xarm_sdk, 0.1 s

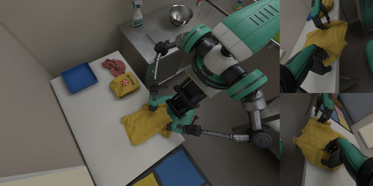R 399 -66 847, 9 3 -100, 43 90 7, 32, tips 15 23 124, 21 70 125, 4 70 125, -12 70 121, -27 73 109. L 369 159 837, 8 -1 -100, -49 87 -5, 31, tips 15 -24 125, 21 -70 126, 4 -70 126, -12 -70 122, -28 -73 109. Base. Camera 752 169 1916, -27 -34 -90, -84 55 5
right.set_servo_cartesian([398.5, -66.5, 847.4, 176.2, 3.9, 154.5])
right.set_gripper_position(282)
right.move_thumb(14.8, 23.3, 124.4)
right.move_index(21.0, 69.9, 125.2)
right.move_middle(3.8, 70.3, 124.9)
right.move_ring(-12.4, 70.4, 121.4)
right.move_little(-27.5, 72.8, 109.3)
left.set_servo_cartesian([368.8, 159.0, 836.6, -177.3, 3.5, -150.2])
left.set_gripper_position(273)
left.move_thumb(14.7, -23.9, 124.8)
left.move_index(21.0, -69.8, 125.7)
left.move_middle(3.7, -69.6, 125.7)
left.move_ring(-12.3, -70.4, 121.9)
left.move_little(-28.0, -73.2, 109.4)
base.move(0.0, 0.0, 0.0)

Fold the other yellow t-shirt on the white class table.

right.set_servo_cartesian([399.2, -65.6, 845.1, 176.2, 3.9, 154.5])
right.set_gripper_position(279)
right.move_thumb(15.2, 23.7, 123.8)
right.move_index(21.0, 70.1, 125.3)
right.move_middle(3.9, 69.8, 125.0)
right.move_ring(-12.5, 70.4, 121.5)
right.move_little(-27.5, 72.5, 109.3)
left.set_servo_cartesian([368.9, 159.0, 834.3, -177.3, 3.5, -150.2])
left.set_gripper_position(277)
left.move_thumb(14.8, -23.6, 124.8)
left.move_index(21.0, -70.0, 125.7)
left.move_middle(3.7, -69.8, 125.8)
left.move_ring(-12.3, -70.3, 122.0)
left.move_little(-28.0, -73.1, 109.4)
base.move(-0.2, 0.0, 0.0)
